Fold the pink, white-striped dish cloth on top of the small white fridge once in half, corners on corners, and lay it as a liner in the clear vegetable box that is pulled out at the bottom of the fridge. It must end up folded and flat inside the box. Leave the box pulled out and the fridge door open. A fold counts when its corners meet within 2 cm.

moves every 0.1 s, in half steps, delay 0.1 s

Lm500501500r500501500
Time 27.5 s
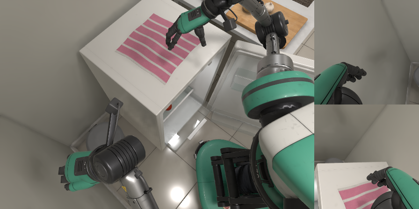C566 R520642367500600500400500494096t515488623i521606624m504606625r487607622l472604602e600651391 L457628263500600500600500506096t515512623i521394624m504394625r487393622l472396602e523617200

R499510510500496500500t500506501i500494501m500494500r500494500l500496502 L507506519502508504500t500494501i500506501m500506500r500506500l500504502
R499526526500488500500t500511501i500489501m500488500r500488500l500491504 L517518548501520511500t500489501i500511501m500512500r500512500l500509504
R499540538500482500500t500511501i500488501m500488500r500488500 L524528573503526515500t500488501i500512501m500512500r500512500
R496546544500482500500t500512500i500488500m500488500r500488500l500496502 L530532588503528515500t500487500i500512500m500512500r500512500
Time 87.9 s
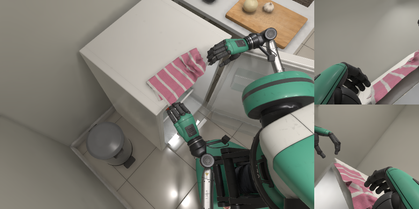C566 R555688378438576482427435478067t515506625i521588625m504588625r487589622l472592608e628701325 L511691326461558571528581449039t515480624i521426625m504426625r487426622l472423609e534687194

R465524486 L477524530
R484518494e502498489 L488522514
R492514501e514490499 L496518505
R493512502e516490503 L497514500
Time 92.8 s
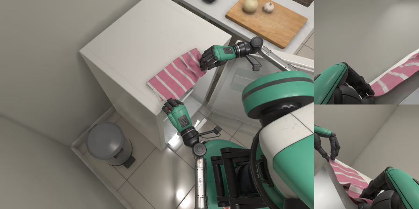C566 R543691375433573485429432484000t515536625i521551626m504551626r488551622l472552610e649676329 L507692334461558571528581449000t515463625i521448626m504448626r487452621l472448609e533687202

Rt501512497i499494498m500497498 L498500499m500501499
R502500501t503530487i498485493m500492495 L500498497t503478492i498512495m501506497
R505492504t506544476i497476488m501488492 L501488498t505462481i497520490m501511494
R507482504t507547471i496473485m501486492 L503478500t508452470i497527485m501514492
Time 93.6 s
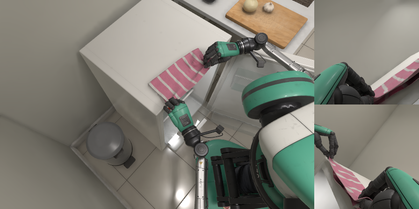C566 R546686377434573485429432484000t515542624i522551626m505549626r488547622l472549609e650674329 L508686333461558571528581449000t513460625i521451625m505452626r487453621l472451609e530683201

R516464503 L507464492
L500488497
L497498500
hold
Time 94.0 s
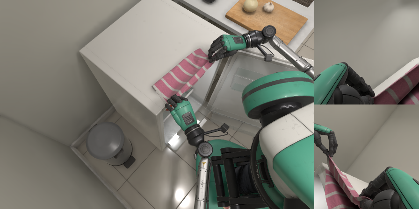C566 R549678377434573485429432483000t514542624i522552626m503548626r488547622l472549609e651671329 L509678331462558572528581449000t513460625i521451625m505452626r487453621l472451609e527677200

hold
hold
hold
hold
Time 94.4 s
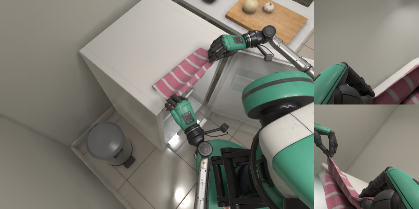C566 R549678377434573485429432483000t514543624i522552626m503548626r488547622l472549609e651671329 L509678332462558572528581449000t513460625i521451625m505452626r487453621l472451609e527677200

hold
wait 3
R497462497505494485500e506480526 L498464493491498495500
R495424493508490472500e504466556 L499428486481496489500
R493404489510488467500i495471484e495466577 L503406481476494488500e470422501
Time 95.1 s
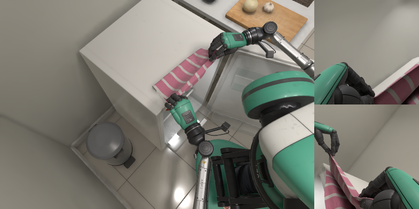C566 R549673377439578485425438480000t514543624i522552626m503548626r488547622l472549609e651670331 L509673331463562569530578446000t513459625i521451625m505452626r487453621l472451609e525673200

R493400489510488467500e483470594 L506402481476494488500e469366502
R493398489510488467500m502487492e470470606 L504402483475496486500e476388500
R493400489509488468500e455470611 L502400483474494488500e493354505
R498404490505490478500e443482604 L503404487476494488500e502358504
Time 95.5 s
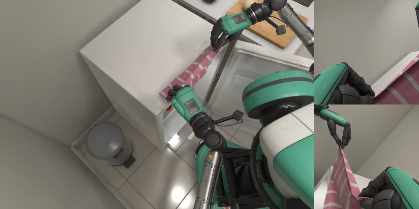C566 R549652374462592487414460469000t515544624i523553626m504548626r488547622l472549609e648663350 L511653327468577556539564434000t514459625i522450625m505452626r487453621l472451609e518649201

R504406493503494487500t507541474e436494590 L503404490481494489500t508456472e512384510
R508410494504496493500e433492582 L505408494484494489500e515414516
R508414494502494494500e433482572 L504410495482494490500e517428520
R508426497501494493500e430478566 L504422495482496490500e516440524
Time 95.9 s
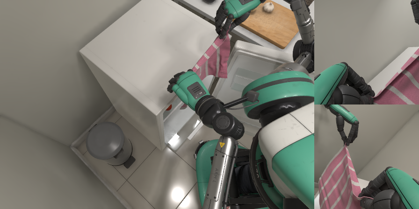C566 R550633372472595489412470464000t515545623i523553627m504549626r488547622l472549609e635660370 L513634325473586543547551428000t514459624i522450625m505452626r487453621l472451609e520624203

R507440498501496493500e432480558 L503436497484496491500e519448521
R503464500501498496500e454488535 L500462497490496494500e511470515
hold
hold
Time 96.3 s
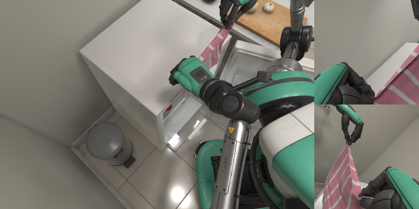C566 R551623371475596489412473461000t515545623i523553627m504549626r488547622l472549609e623656381 L515623324477591534551541424000t514458624i522450626m505451626r487453621l472451609e523614208

hold
hold
hold
hold
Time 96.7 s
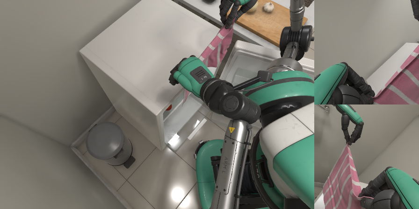C566 R551623371475596489412473461000t515545623i523553627m504549626r488547622l472549609e622656382 L515623324477591534551541424000t514458624i522450626m505451626r487453621l472451609e523614208

R502500501
hold
hold
hold
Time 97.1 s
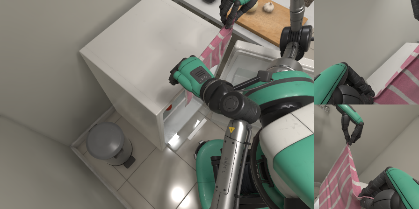C566 R551623371475596489412473461000t515545623i523553627m504549626r488547622l472549609e622656382 L515623324477591534551541424000t514458624i522450626m505451626r487453621l472451609e523614208

hold
hold
hold
hold
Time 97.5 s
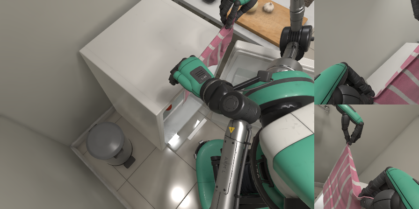C566 R551623371475596489412473461000t515545623i523553627m504549626r488547622l472549609e622656382 L515623324477591534551541424000t514458624i522450626m505451626r487453621l472451609e523614208

hold
hold
hold
hold
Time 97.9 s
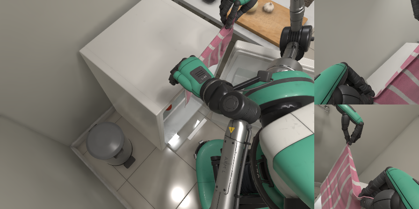C566 R551623371475596489412473461000t515545623i523553627m504549626r488547622l472549609e622656382 L515623324477591534551541424000t514458624i522450626m505451626r487453621l472451609e523614208

hold
hold
hold
hold
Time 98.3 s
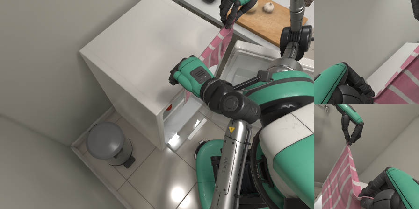C566 R551623371475596489412473461000t515545623i523553627m504549626r488547622l472549609e622656382 L515623324477591534551541424000t514458624i522450626m505451626r487453621l472451609e523614208

hold
hold
hold
hold
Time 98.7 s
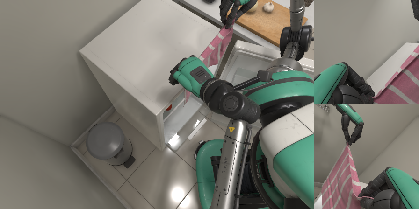C566 R551623371475596489412473461000t515545623i523553627m504549626r488547622l472549609e622656382 L515623324477591534551541424000t514458624i522450626m505451626r487453621l472451609e523614208

hold
hold
hold
hold
